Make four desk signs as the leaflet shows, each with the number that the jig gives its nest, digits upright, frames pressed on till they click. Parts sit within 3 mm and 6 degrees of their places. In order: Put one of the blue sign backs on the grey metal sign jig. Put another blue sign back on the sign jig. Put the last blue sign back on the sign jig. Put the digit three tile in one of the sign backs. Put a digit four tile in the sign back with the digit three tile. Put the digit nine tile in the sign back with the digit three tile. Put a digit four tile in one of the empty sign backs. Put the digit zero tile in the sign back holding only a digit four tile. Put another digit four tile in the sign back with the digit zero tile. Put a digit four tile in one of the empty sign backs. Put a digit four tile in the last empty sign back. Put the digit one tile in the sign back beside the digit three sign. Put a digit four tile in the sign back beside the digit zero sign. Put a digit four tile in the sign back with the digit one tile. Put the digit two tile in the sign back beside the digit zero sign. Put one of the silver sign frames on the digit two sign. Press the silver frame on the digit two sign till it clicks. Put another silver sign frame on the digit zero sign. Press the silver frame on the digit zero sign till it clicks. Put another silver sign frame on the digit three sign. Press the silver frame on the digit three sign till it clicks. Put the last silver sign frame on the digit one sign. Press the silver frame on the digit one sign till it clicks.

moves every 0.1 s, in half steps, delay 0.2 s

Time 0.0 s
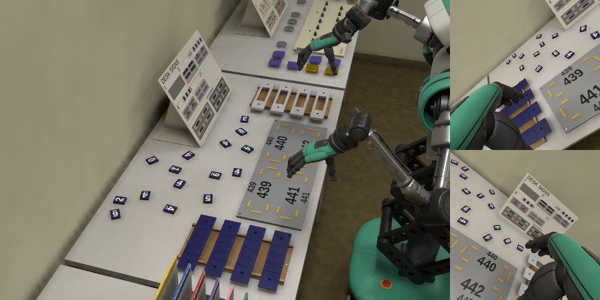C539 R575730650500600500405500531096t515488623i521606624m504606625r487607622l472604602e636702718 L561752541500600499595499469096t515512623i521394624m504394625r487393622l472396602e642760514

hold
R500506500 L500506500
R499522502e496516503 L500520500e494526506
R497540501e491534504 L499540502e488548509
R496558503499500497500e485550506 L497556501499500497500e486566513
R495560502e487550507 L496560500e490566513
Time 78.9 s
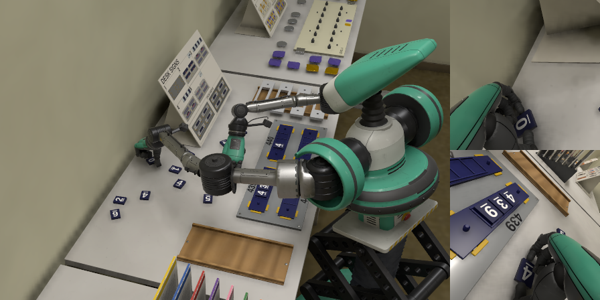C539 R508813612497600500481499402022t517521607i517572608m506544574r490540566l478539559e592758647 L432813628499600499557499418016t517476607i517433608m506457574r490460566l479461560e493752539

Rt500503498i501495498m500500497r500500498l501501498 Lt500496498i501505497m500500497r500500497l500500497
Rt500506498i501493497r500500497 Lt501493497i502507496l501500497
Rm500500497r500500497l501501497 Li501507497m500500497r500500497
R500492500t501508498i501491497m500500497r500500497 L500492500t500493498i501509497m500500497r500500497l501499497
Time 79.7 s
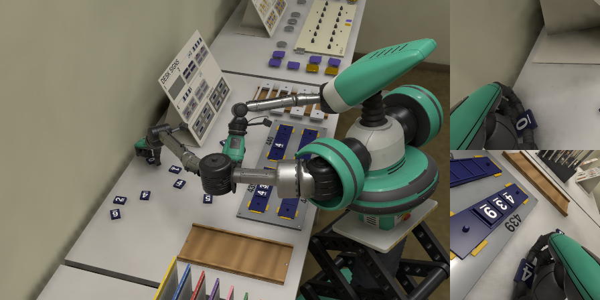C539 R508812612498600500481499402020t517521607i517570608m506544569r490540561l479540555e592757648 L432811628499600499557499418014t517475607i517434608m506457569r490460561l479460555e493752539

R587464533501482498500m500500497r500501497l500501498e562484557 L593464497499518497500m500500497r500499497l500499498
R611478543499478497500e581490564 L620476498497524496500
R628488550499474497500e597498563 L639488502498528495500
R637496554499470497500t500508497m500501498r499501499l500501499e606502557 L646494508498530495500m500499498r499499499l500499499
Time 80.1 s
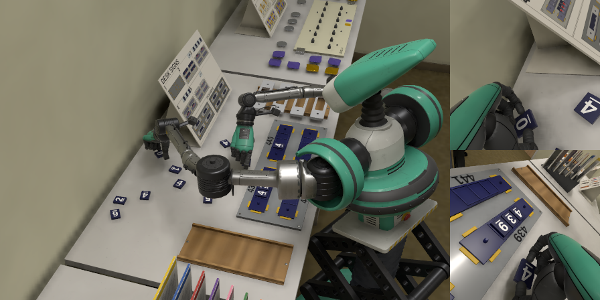C539 R518804616498600501489500401020t517522607i517570608m506544566r490540558l479540553e600755656 L443803627499600499550499414014t518474607i517434608m506457566r490460558l479460553e491747530

R642500554499470497500e611502548 L648498514498530495500
R642500554497470496500e611498539 L649498521497530494500
R641500551497470496500r500502499l500500499e612496528 L648500525497532494500m500499500r500498499
R641500551497470496500e613492519 L648500534497532494500
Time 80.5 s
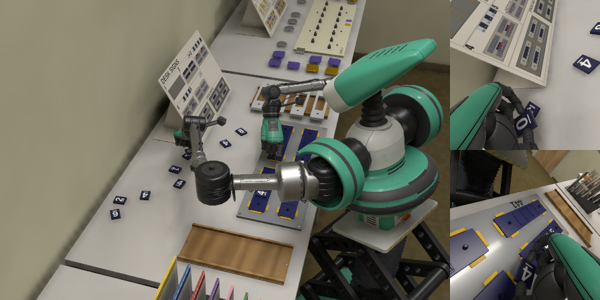C539 R545802626497600501507501400021t517522607i517570608m506545563r490541557l478542552e621754667 L471802627501600498533498406015t518474607i517434608m506456563r490458556l478459551e490746522

R640498553499470497500e615488511 L644500541497532494500
R637500551500472496500e611488502 L643502548497530494500
R625500547500474496500e601488495 L639500555498530495500
R609498542498476495500e591488489 L635496562497530496500
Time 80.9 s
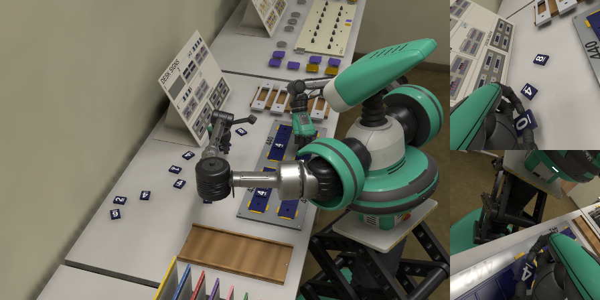C539 R573802635498600500527501404021t517522607i517570608m506545563r490543556l478542551e645753671 L500802633503600495512495401015t518474607i517434608m506455563r490457556l478459551e491746528

R592500535497480496500e574488486 L630500566497530496500
R570500527499484497500 L624500569497530496500
R549502518501488498500 L613504568497526496500
R531500510 L596506562499522497500e543506588
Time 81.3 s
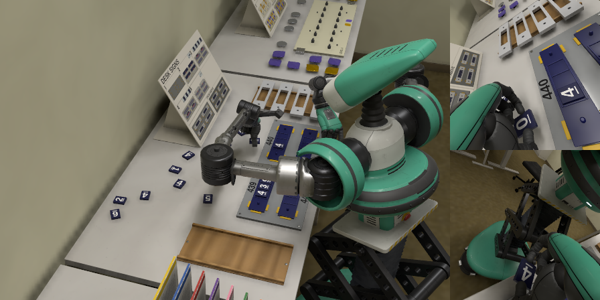C539 R595802643499600500542500409021t517522607i517570608m506545563r490543556l478542551e664750669 L527802645504600492491492401015t518474607i517434608m506455563r490457556l478459551e494746545

L578512553498518499500
L554516539500514500500
R500500500 L531524522
L512520511
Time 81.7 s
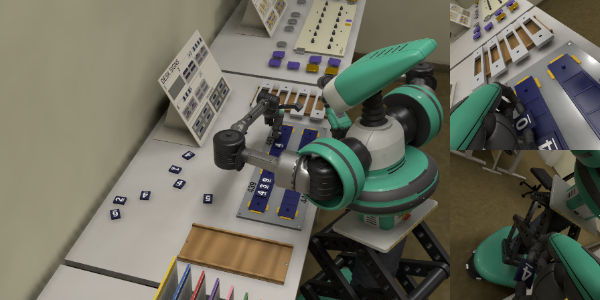C539 R603802646499600500547501412021t517522607i517570608m506545563r490543556l478542551e670749667 L549804658504599488473489404015t518474607i517434608m506455563r490457556l478459551e504749566

hold
hold
hold
hold
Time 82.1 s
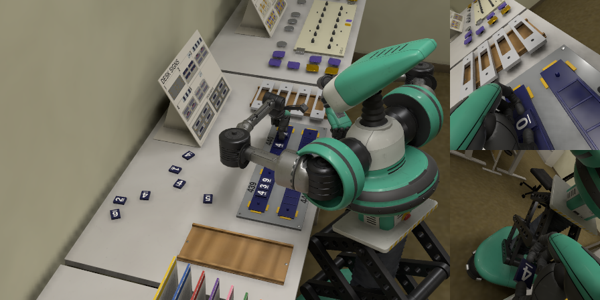C539 R603802646500600500547500412021t517522607i517570608m506545563r490543556l478542551e670749667 L552807660504599488471490405015t518474607i517434608m506455563r490457556l478459551e506750567

L500504500500502496500
L499506502499502493500
L497506505500502496500
L497504505504500500500
L499504502514500508500
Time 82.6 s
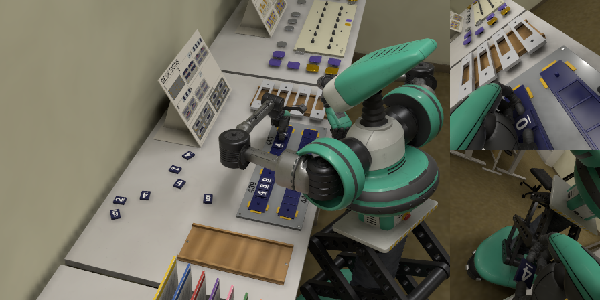C539 R603802646500600500547500412021t517522607i517570608m506545563r490543556l478542551e670749667 L552808660506599488470491405015t518474607i517434608m506455563r490457556l478459551e506751567

L501506498519500511500
L502502497516500509500
hold
hold
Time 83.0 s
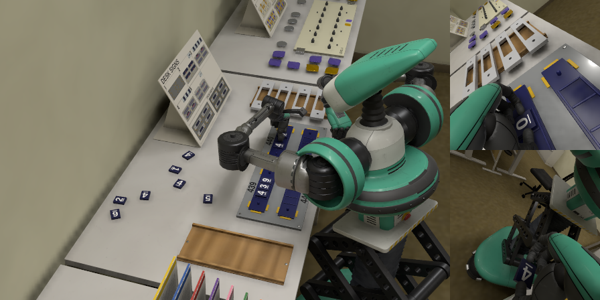C539 R603802646500600500547500412021t517522607i517570608m506545563r490543556l478542551e670749667 L551809661503600496470497405015t518474607i517434608m506455563r490457556l478459551e505752565

hold
R500498500496500503500 Lt499495498i501507497
R498498499493500505500 L501496498t500498499i501503499
R497498501489500508500 Lt500501500i500499500
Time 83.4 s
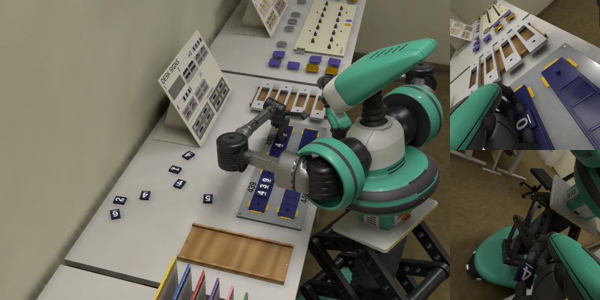C539 R603802646500600500547500412021t517522607i517570608m506545563r490543556l478542551e670749667 L551809661501600499471499404015t518474607i517434608m506455563r490457556l478459551e504752564

R497498501487500511500t499508497 L500494500t500502500
R497500501487502511500 L500490500t500503500i500498500
R497500501491502509500 L500480500t500503500i500497500e499484502
R497500501494500503500 L500470500t499505500i499493500m500501505r500501502l501502502
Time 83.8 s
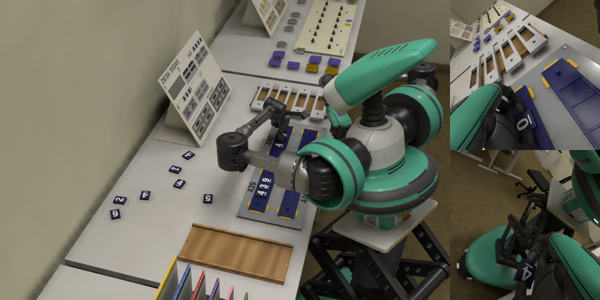C539 R602802646493600493547497412021t517522607i517570608m506545563r490543556l478542551e671749666 L551809661501600499471499404017t518476607i517433608m506455563r490457556l478459551e504752564

R500498500 L498464499499500502500i499494499m500502507r500502506l501502505
R501500498499500502500 L494474499500500504500t499502499m500502508r500502504l500501504
L490484497501500507500m500500506r500503504l500501503
L492492498r500502504l500500502
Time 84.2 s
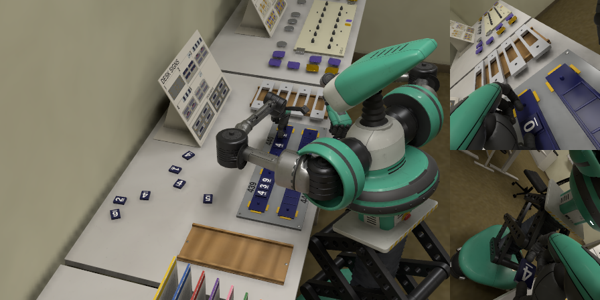C539 R601802646491599489547494412021t516522607i517570608m506545563r490543556l478542551e672749666 L551803661500600499471499404025t517481607i517426608m506457569r490459560l479460554e504749564

Lm500500502
Ll501500502
L500500500m500500501r500499502l500500502
Ll500500502
R500498500 B500499502
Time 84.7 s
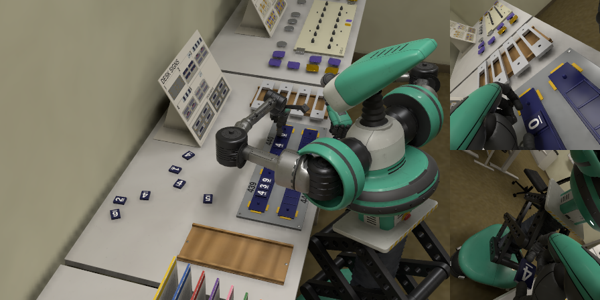C539 R601802646490599489547495412021t516522607i517570608m506545563r490543556l478542551e673749666 L550802661497600499471499404025t516481606i516426607m506457574r490461564l479461558e503747564

B501496510
B501490522
B502485535
B503480546
B505475556
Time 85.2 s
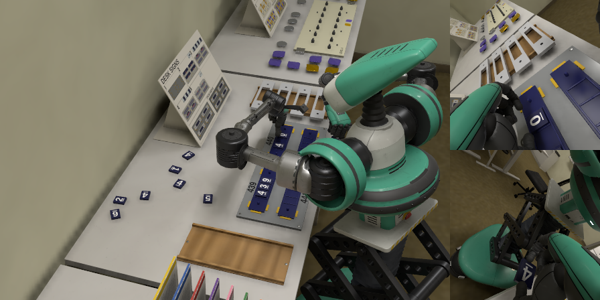C539 R600802647490599489549495413021t516522607i517570608m506545563r490543556l478542551e671749669 L547802660498600499473499404025t516481606i516426607m506456574r490460566l478461559e504747562

B506471566
B506468573
B507466579
B507463583
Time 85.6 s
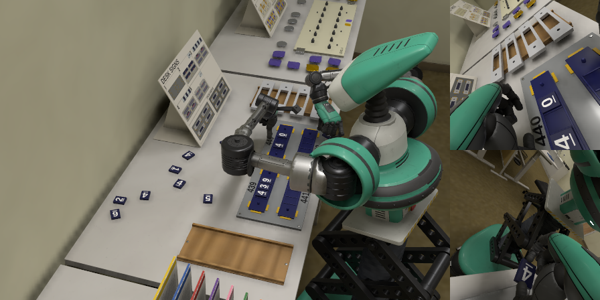C539 R591802651492599487562495421021t516522607i517570608m506545563r490543556l478542551e657749683 L537802656498600499488499401025t516481606i516426607m506456574r490460566l478461559e508747553

B508463586
B508463586
B508464584
B507465580
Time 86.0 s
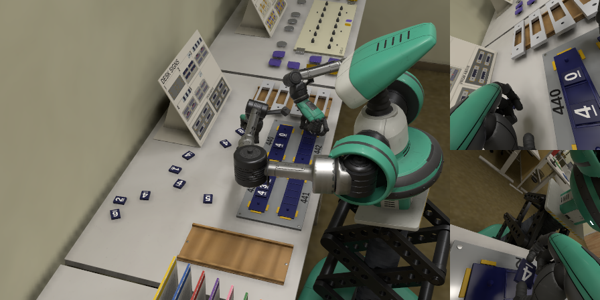C539 R576802654495599486578495437021t516522607i517570608m506545563r490543556l478542551e634749701 L523802648498600498511499401025t516481606i516426607m506456574r490460566l478461559e518747541

B506467574
B506470567
B505474558
B504479548
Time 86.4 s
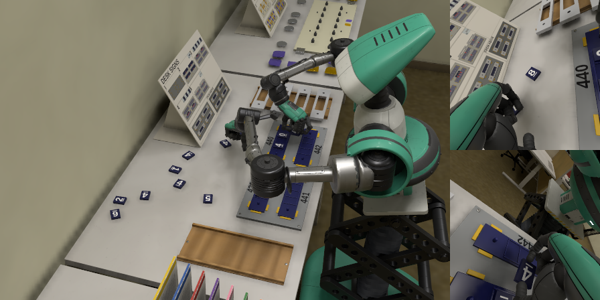C539 R561802654498599485590495456021t516522607i517570608m506545563r490543556l478542551e607749712 L510802636498600498532499405025t516481606i516426607m506456574r490460566l478461559e529747530

B502484537
B501489525
B501495512
hold
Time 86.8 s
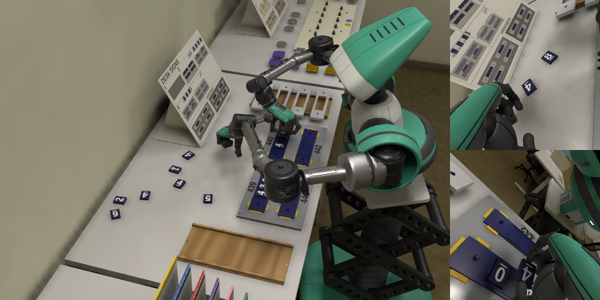C539 R551802653501599485595495469021t516522607i517570608m506545563r490543556l478542551e589749717 L504802628499600498545498411025t516481606i516426607m506456574r490460566l478461559e538747526

hold
hold
hold
R501510503 L489500503500496500500
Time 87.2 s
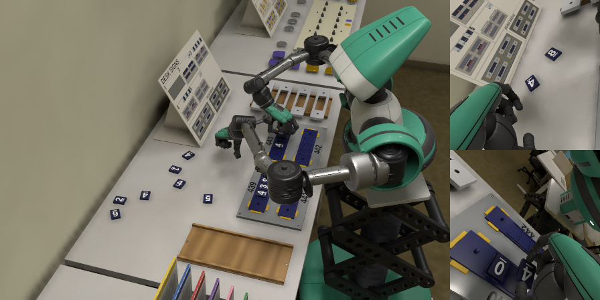C539 R550802652501599485596495471021t516522607i517570608m506545563r490543556l478542551e586749717 L503802626499600498547499412025t516481606i516426607m506456574r490460566l478461559e539747525

R499522502 L474500506500492500500
R500530500 L454500509500488500500
R500528500 L436500512500484500500
L415502517500478500500
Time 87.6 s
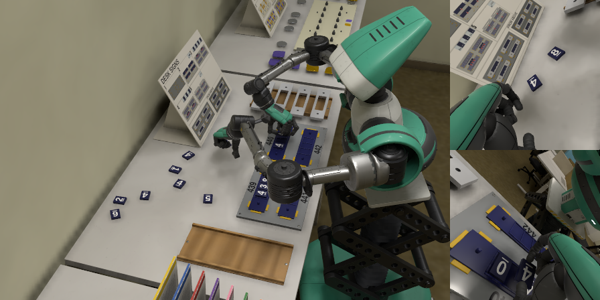C539 R550804653501599485596495471021t516522607i517570608m506545563r490543556l478542551e586749717 L501802627499600498549499413025t516481606i516426607m506456574r490460566l478461559e539747526

R500506500 L400504520499474502500
L390506521501472503500e497500583
L392510522501472503500
L407520519501474503500
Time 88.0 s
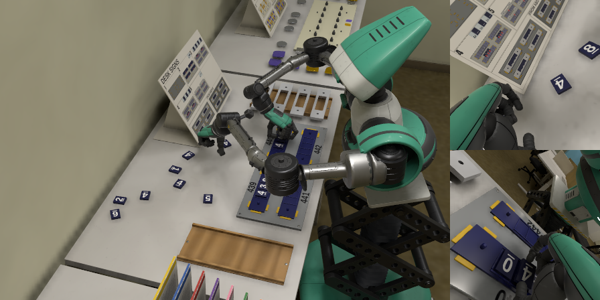C539 R550808653501599485596495471021t516522607i517570608m506545563r490543556l478542551e586750717 L485802630500600497561498421025t516481606i516426607m506456574r490460566l478461559e538749537

L430530514501480503500
L458532506500488504500
L480528503
L495518502
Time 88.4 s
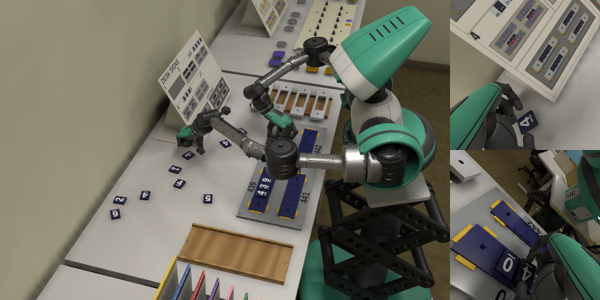C539 R550808653501599485596495471021t516522607i517570608m506545563r490543556l478542551e586750717 L467806634501600498573498432025t516481606i516426607m506456574r490460566l478461559e540750555

hold
hold
L500500500
hold
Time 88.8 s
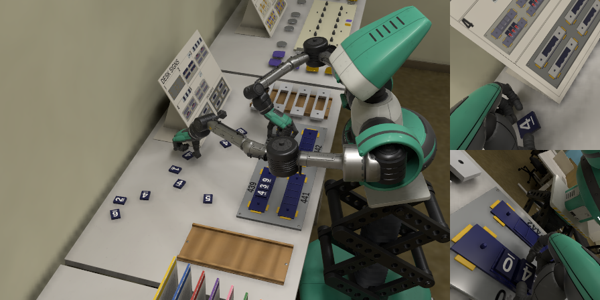C539 R550808653501599485596495471021t516522607i517570608m506545563r490543556l478542551e586750717 L464810635499600498575499434025t516481606i516426607m506456574r490460566l478461559e541752559

R503502499 L501504498
R503506499503502502500 L502508497
R501508503505504503500 L502514497
R497504505508502502500 L503514499
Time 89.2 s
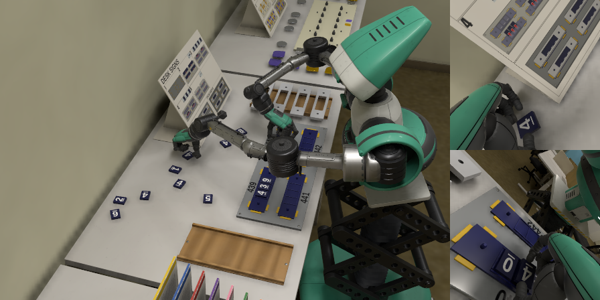C539 R550808653501599485596495471021t516522607i517570608m506545563r490543556l478542551e586750717 L464810634499600498575499434025t516481606i516426607m506456574r490460566l478461559e541753559

R497504505512500502500 L502512501
R498504499520500504500 L500506500500498500500
R499506497521500507500
hold
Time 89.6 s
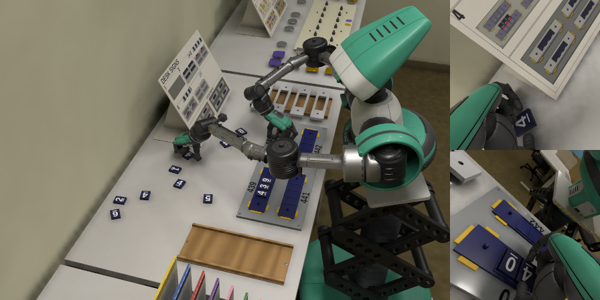C539 R549809653499600492595499470021t516522607i517570608m506545563r490543556l478542551e585751716 L465813634499600498575499434025t516481606i516426607m506456574r490460566l478461559e541754559

R500502500503500502500
hold
hold
Rt501504499i501495499 L500498500t500496500i500505500
Rt501500500i500499500
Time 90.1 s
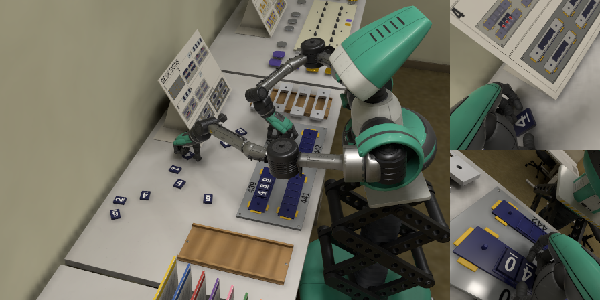C539 R549810653497600500595503469021t516522607i517570607m506545563r490543556l478542551e583751715 L465813634499600498575499434025t516481606i516426607m506456574r490460566l478461559e541754559

Rt500499500i500501500 Li501505500
Rt499498500i499502500 Li501505500
Rt499497500i499503501 Lt501497500i501505500
Rt499497500i500504501 Li500505500
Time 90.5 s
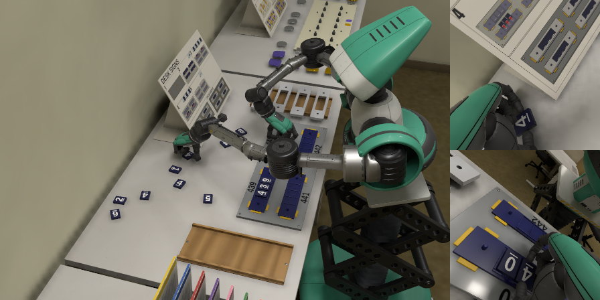C539 R549810653497600500595503469022t516521607i517571607m506545563r490543556l478542551e583751715 L465813634499600498575499434018t516477606i517431607m506456574r490460566l478461559e541754559

Rt499494501i499508501m500499504r500498504l501499503 Lt500501500i499500500
Rt500496500i499509500m500499506l500499503 Lt500498499i500503498m500500499
Rt501499500i499508501m500500506r500498507l501498506 Lt500495498i501505497m500500497r500500497l501500497
Ri500501500m500500506l500499504 Lt500493498i501507497
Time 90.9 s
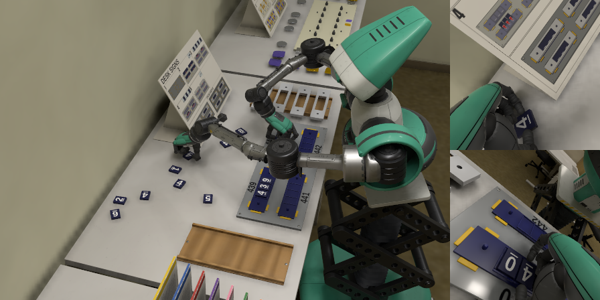C539 R549810653497600500595503469029t515516608i516576607m506544565r490542558l478541552e583751715 L464813634499600498575499434017t517476606i517434608m506456574r490460566l478461559e541754559

R500492500i500498500m500500505r500500504l500500503 L500492500m500500497r500500497
R500480500m500500504r500500502l500500502 L500480500t500493498i501509497m500500497r500500497l501499498
R487470495500506500500m500500502r500500502 L507466492500504500500m500500497l501499498
R467466486500516500500 L522456478501510498500m500500497r500500497l500500498
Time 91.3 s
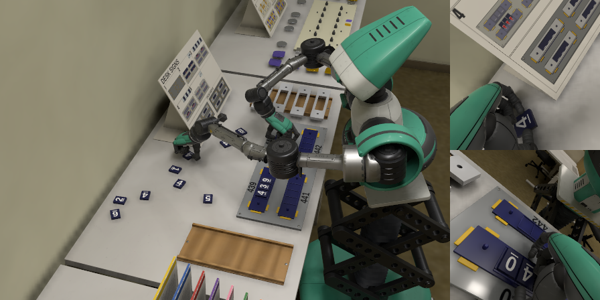C539 R549810653497600500595503469031t516516607i516579608m506544572r490541563l478540557e583751715 L464813634499600498575499434015t517475606i517434607m506456571r490460563l479461556e541754559

R439472473500530500500r500500501l501500501 L540458456503518499500t500493497m500500497r500500497l500500498e482478401
R415480464500542500500 L560466437503526499500e489482372
R396488453501552498500e441502462 L583478420504534497500m500500497r500499498l500499498e502492357
R383494444500558500500e434504454 L598486410506540497500e518504352
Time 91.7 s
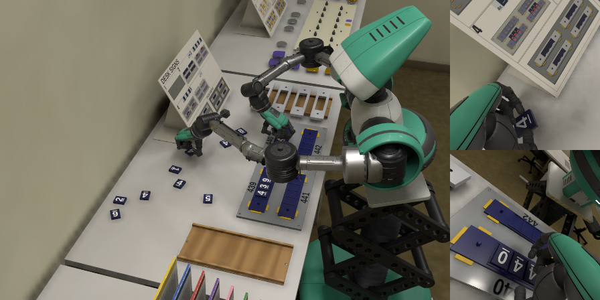C539 R543804651497600500591503460030t516516607i516578607m506544574r490541565l478540558e580750714 L468805630499600498571500430015t517474607i517434608m506456567r490460559l479460554e538750548

R376498435500564500500e435504448 L607492406506542497500
R373500432499566502500e438508443 L613498407505544496500i502509496m500499498r499499499l500499499
R375500428501566503500e442506440 L616498411503546495500
R378500423500566504500e444500437 L618498415503546495500
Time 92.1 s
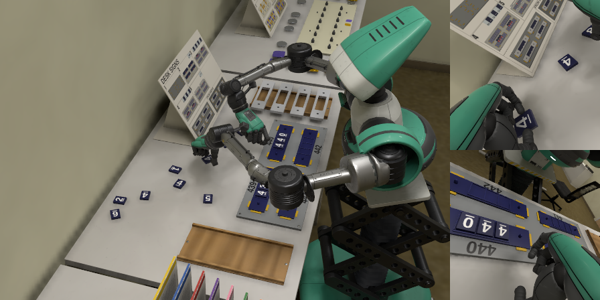C539 R520802641499600501569501428030t516516607i516578607m506544574r490541566l479540559e567751705 L486802613499600502551502414015t517474607i517434608m506456564r490459558l479459552e540750519

R380502419501566503500 L621500419503546495500r500499499
R382500416500566504500 L623500422506544494500
R387500412498566503500 L626500426504544493500
R389502408500566504500 L628500431504546493500
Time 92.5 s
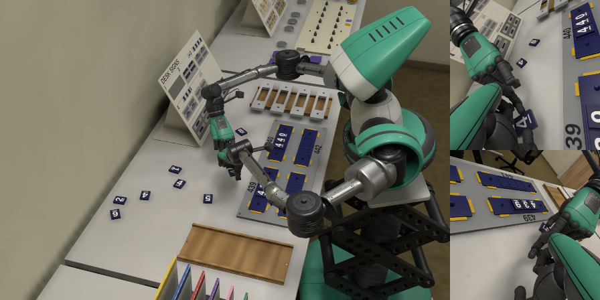C539 R495802627500600501531501405030t516516607i516578607m506544574r490541566l479540559e555752692 L509802596501600504523504403015t517474607i518434608m506455563r490458557l478458551e551752497

R394504411500564504500e463490411 L624500438501544494500e566494443
R405508415500558504500l500499501 L615504445501540494500e564494451
R422516427499550506500 L600508455501534494500e553494463
R438526438500540504500 L586514465501528494500e542498473
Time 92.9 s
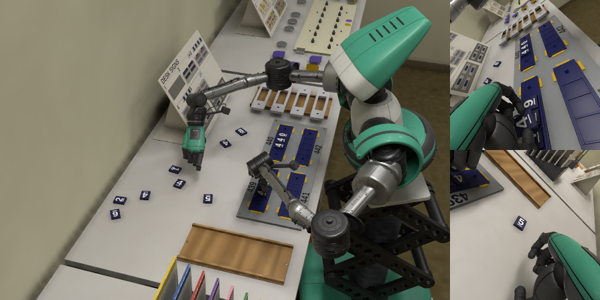C539 R473802610501600500487500401030t516516607i516578607m506544574r490541566l479540559e545752674 L533802582505600506493506400015t517474607i518434608m506455563r490458556l478458551e566753482

R458534461500526504500 L561520477500520496500
R476534477500514504500 L537524486500512496500
R490526492 L516520495501506498500
R498512499501502503500 L507510499
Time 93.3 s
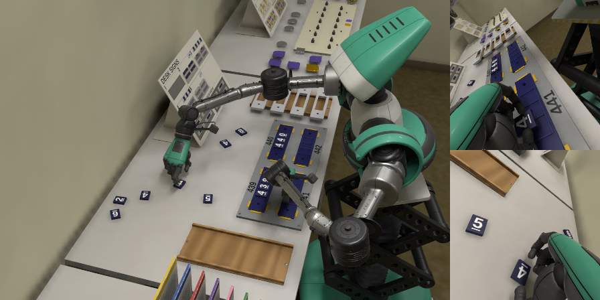C539 R460807597500600499460499408030t516516607i516578607m506544574r490541566l479539560e541752658 L550805574509599505474507404015t517474607i518434608m506455563r490458556l478458551e575752476

L502502501500502500500
hold
R500500500
hold
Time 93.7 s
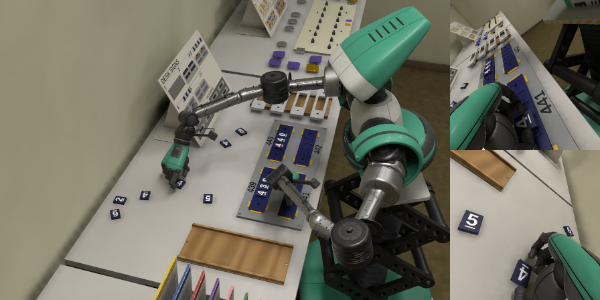C539 R459810597498600500457499409030t516516607i516578607m506544574r490541566l479539560e542753657 L553807573510599505471508404015t517474607i518434608m506455563r490458556l478458551e576753475

hold
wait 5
R501504498 L499500497497498496500
R501510498 L497502496495498493500
R503514499 L497504496
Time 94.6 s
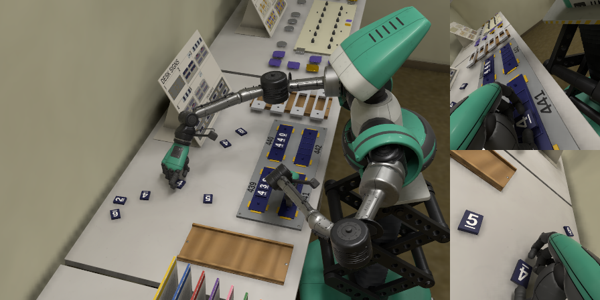C539 R459810597498600500457499409030t516516607i516578607m506544574r490541566l479539560e542753657 L553807573511599505472507404015t517474607i518434608m506455563r490458556l478458551e575753475

R500514500 L498508499
R500508500 L497506498499498502500
L495504497496500507500
L497504496492500514500
